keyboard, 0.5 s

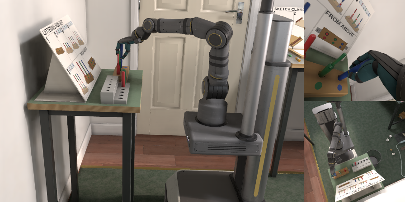R -130 387 1543, -22 97 10, -86 -24 46, 7, tips 11 30 104, 18 50 105, 3 50 106. Base. Camera 472, 1 37 93, 100 -4 0

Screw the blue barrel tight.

> a1 r10 e1 x7
